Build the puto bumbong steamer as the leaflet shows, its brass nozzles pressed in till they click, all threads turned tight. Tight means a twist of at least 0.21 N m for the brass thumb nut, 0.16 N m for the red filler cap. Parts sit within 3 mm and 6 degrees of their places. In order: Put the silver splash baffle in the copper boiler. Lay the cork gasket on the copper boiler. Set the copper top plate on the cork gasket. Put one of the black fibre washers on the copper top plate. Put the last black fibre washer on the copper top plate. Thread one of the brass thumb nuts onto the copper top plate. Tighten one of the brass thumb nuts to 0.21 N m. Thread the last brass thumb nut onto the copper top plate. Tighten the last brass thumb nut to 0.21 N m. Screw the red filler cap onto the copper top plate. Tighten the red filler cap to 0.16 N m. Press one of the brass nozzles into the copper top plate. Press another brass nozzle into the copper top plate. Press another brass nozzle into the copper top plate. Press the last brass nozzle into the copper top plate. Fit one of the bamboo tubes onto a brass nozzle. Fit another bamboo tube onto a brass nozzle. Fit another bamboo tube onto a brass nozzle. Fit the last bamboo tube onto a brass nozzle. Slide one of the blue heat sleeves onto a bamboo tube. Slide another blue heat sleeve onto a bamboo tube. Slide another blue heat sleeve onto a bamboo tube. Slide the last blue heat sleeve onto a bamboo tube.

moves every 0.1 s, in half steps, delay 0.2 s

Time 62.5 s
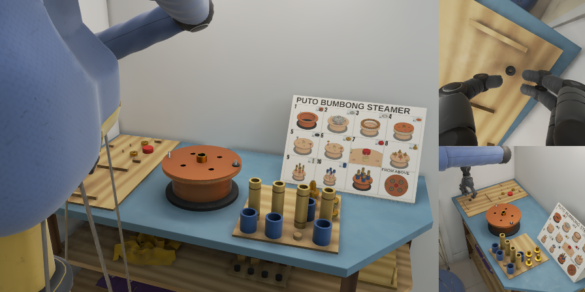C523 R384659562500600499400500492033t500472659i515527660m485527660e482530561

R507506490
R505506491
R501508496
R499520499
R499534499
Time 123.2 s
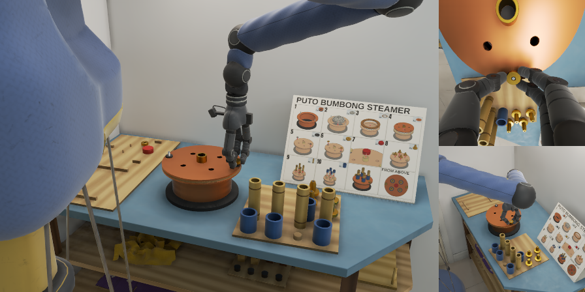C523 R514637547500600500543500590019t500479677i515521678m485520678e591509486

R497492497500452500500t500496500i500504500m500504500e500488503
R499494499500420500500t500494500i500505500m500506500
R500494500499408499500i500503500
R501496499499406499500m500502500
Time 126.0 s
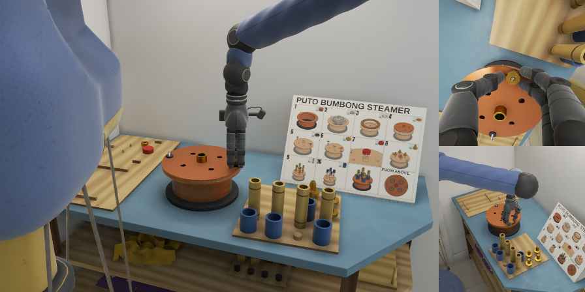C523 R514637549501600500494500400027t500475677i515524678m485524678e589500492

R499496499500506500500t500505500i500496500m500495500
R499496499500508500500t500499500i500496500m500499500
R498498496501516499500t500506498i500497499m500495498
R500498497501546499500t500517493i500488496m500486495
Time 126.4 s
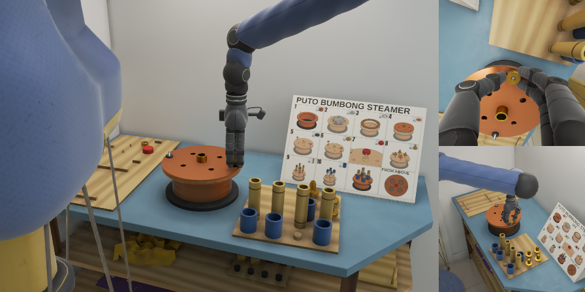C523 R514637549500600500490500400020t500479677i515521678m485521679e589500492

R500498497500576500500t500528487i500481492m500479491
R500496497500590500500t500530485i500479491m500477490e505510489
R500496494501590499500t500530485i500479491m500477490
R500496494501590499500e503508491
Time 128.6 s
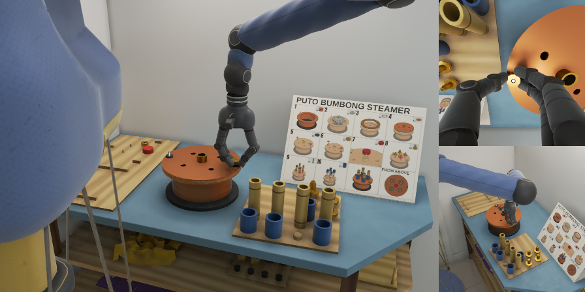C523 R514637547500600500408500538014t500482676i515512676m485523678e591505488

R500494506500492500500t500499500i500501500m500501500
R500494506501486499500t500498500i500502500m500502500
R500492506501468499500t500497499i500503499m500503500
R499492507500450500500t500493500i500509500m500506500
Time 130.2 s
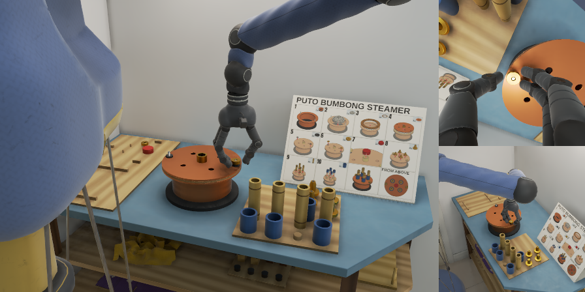C523 R515637548500600500401500488034t500471676i515527678m485527678e590504489

Rt500504500i500495500m500496500
R497496500500504500500t500504500i500495500m500496500
Rt500504500i500495500m500496500
R497496497501506499500t500504500i500500499m500496500
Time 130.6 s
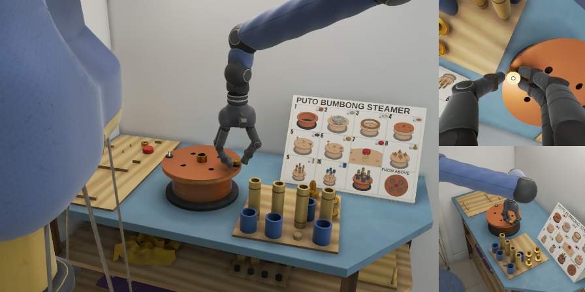C523 R515637548500600500401500489025t500475676i515522678m485523678e590504489

R497498497501510499500t500504500i500500499m500496500
R499498499500516500500t500499500m500496500
R497498497500544500500t500505498i500495499m500497499
R498498496500576500500t500516494i500486496m500489496e501508493
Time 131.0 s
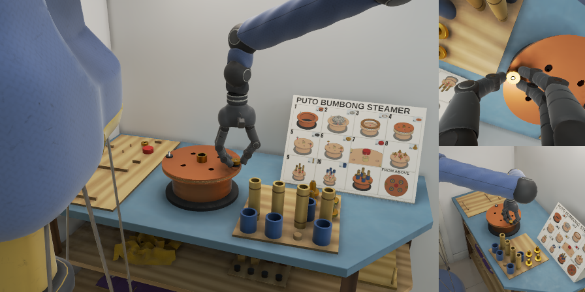C523 R515637548501600500400501495020t500478677i515522678m485520678e590504489

R498496496500590500500t500527488i500479492m500481492
R497496494501584499500t500529487i500479492m500479491
R496496496501552499500t500522490i500485494m500484493
Rt500524489i500484494m500480492
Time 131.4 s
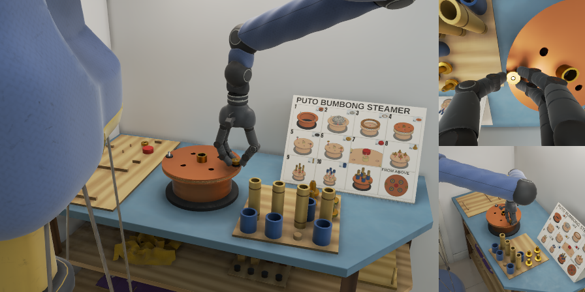C523 R515637548500600499409500541017t500479676i515519678m485518678e590506488

R499496501t500526487i500483493m500477490
Rt500528486i500482492m500476489
Rt500526487i500483493m500477490
Rt500513495i500492497m500489496
R499494501t500499500i500500501m500500501
R499492501t500498500i500502500m500502500
R499492501t500497500i500503500m500502500
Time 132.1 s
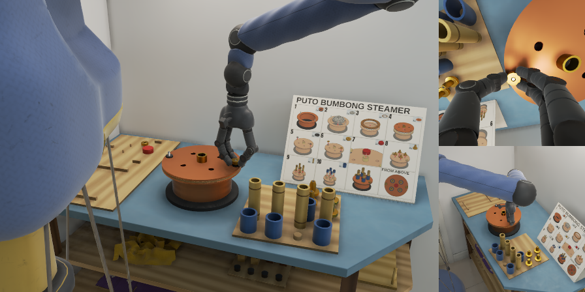C523 R514637547500600500420500561015t500481676i515517677m485520678e591507487

R499484501t500497499i500503499m500503499e501486501
R497470500t500492500i500509500m500508500e504484496
R496464499i500510500m500507500e503490494
R494468500i500508500e500488500
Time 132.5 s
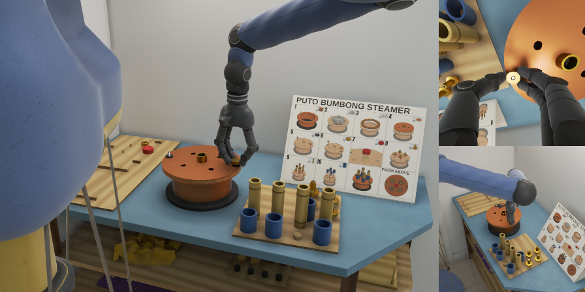C523 R515636548500600500421500561022t500477676i515521678m485522678e591505488

R482476516500496500500i500503500
R463480536500492500500
R443488559499490499500t500499500
R424494580499486499500
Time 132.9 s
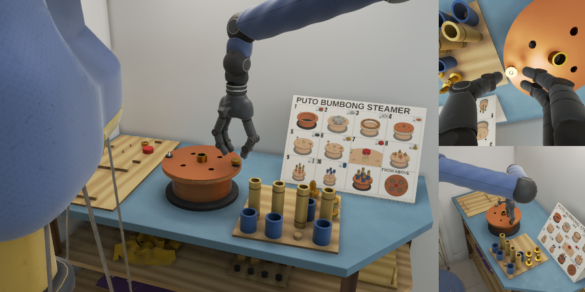C523 R513629549500600500420500560037t500470676i515530678m485529678e590502489

R414502590500482500500
R413508591500480500500e429508598
R412510593503482500500e423508595
R412512593503482500500e416516591
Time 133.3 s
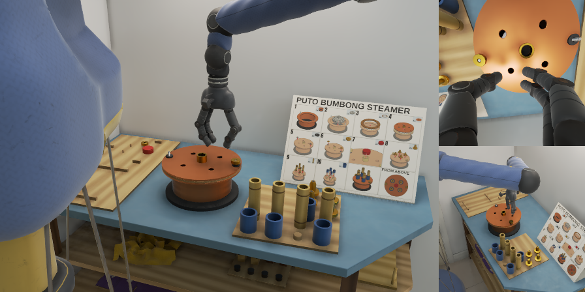C523 R499629566500600499414501551038t500469676i515530678m485529678e579505508

R413516588501482499500e414518584
R413518591503482500500e411516578
R413520591503482500500e408518573
R413522591503482500500e404518569
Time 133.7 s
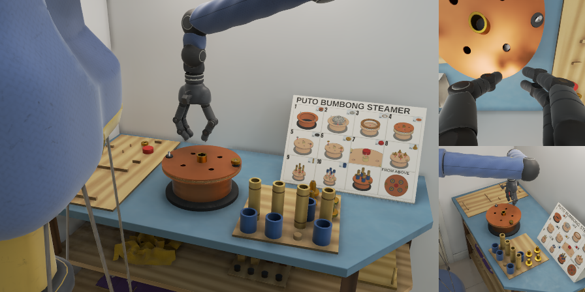C523 R480632587501600499408501539038t500469676i515530678m485529678e559507530

R416522588503482500500
R416524588503482500500
R414528590503482500500
R414530590503482500500
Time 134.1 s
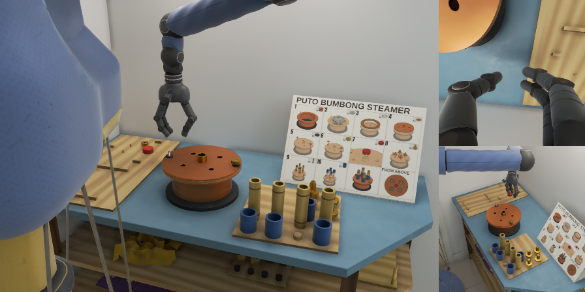C523 R463637605501600500404501527038t500469676i515530678m485529678e537510546

R416532588503482500500e372522547
R420536587503484500500e368522540
R428536578503484500500
R439536564504486498500
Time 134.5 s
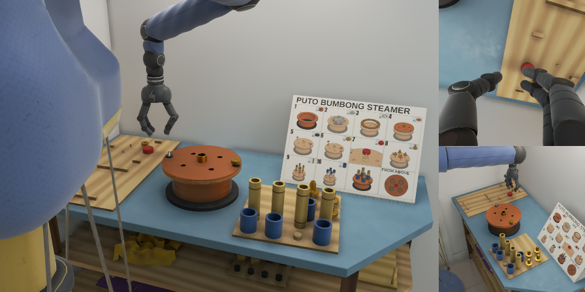C523 R442645628500600499401500512038t500469676i515530678m485529678e511515558

R456534546504492498500
R474530527503496500500
R490520513503496500500
R499508501
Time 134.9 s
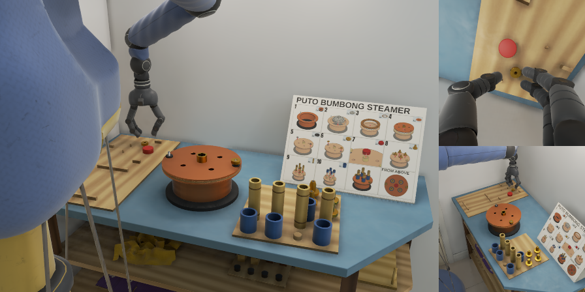C523 R429653643501600499400501502038t500469676i515530678m485529678e485521563

hold
hold
hold
R498502493
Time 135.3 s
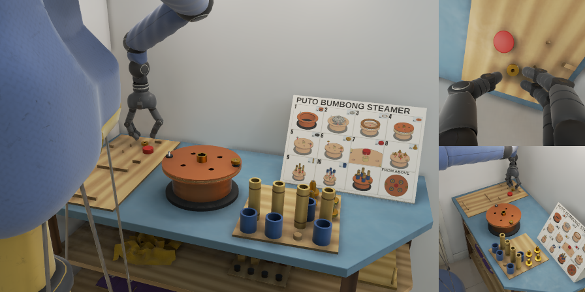C523 R428656645501600500400501500038t500469676i515530678m485529678e482523563

R500508489
R501514490
R500518494
R499522499
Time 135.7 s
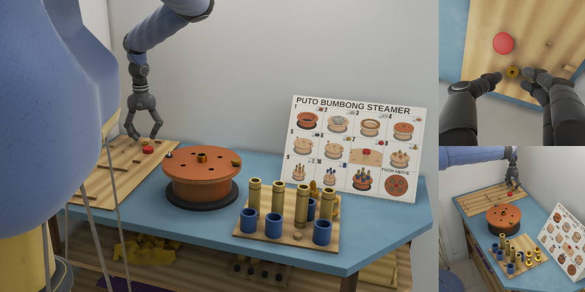C523 R427657644501600501400501500038t500469676i515530678m485529678e482523563

R497524500
R497514497
hold
hold
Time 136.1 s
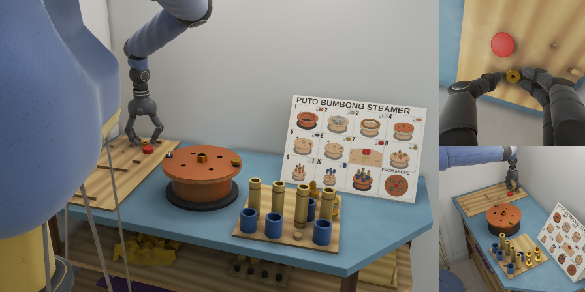C523 R428663644501600500400501500038t500469676i515530678m485529678e480527562

hold
hold
Ri500500501m500501501
Rt500504500i500497500m500497500
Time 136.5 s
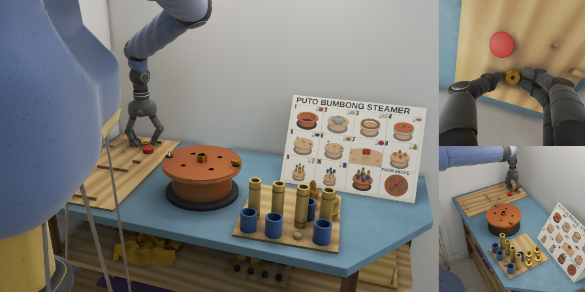C523 R428663644500600501400500500038t500469676i515529678m485529678e480527562

Ri500496500m500496500
Rt500504500i500495500m500495500
Rt500504500i500496500m500495500
Rt500504500i500496500m500496500
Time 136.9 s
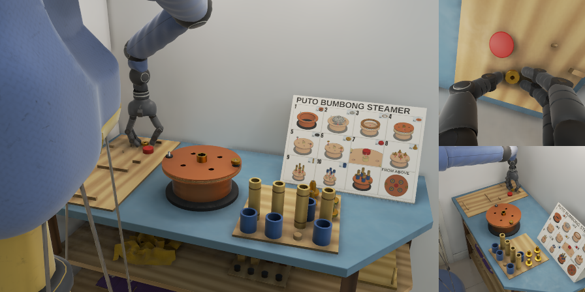C523 R428663644500600501400500500035t500471676i515528678m485528678e480527562

Rt500504500i500496500m500495500
Rt500504500i500496500m500496500
Rt500504500i500496500m500496500
Rt500499500i500496500m500496500
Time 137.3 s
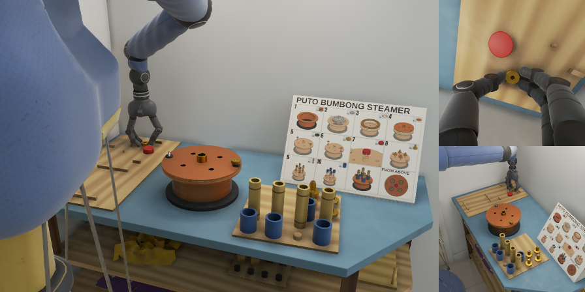C523 R428663644500600501400500500025t500476676i515524678m485523678e480527562

Rt500501500i500500501m500500501
Rt500506498i500497499m500497499
Rt500512496i500493498m500494498
R499498499t500515494i500490496m500490496
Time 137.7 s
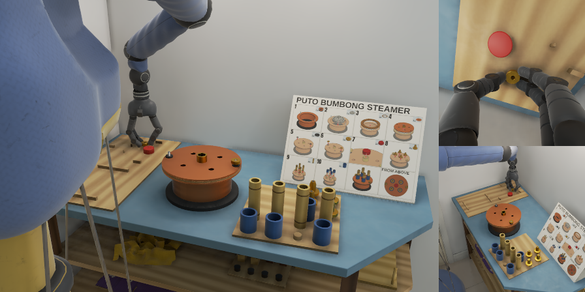C523 R428663644500600501400500500021t500477677i515521678m485519678e480527562

R498482496500498500500t500513495i500490496
R501464490500492500500t500513495i500489496m500488496
R509444476500468500500
R519434457500442500500m500489496e557432507
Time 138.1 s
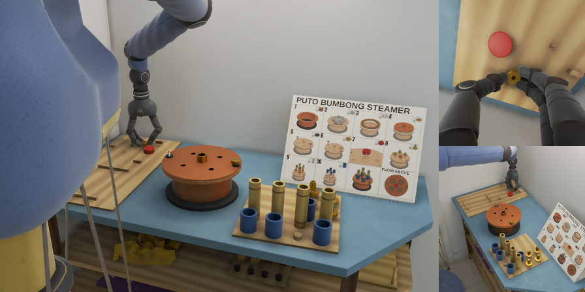C523 R428662644500600500400500500017t500481676i515520678m485519678e481527562

R527434437500418500500
R534442424499400499500
R535450420496392499500
R533456419496392499500e551420493
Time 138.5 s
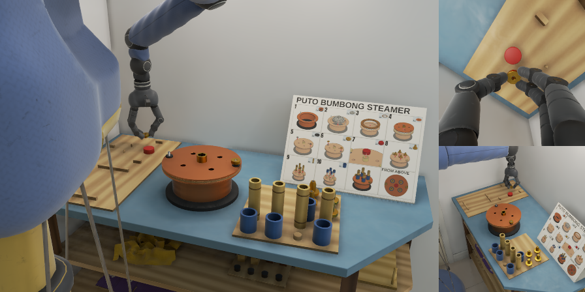C523 R431650635500600502408501460017t500480676i515520678m485519678e496512563

R533462419497390500500
R535464420497390500500
R535468420496390499500e536430488
R535470420496392499500e528432488
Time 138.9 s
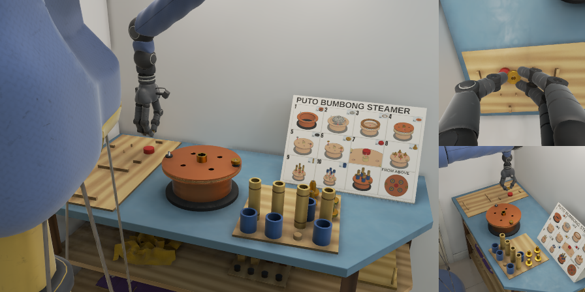C523 R438641620501600502457502410017t500480676i515520678m485519678e510494561

R536470419497392500500e529430484
R534472421497394500500e524432484
R534478421496396499500e519444485
R534478424499396499500e518442484
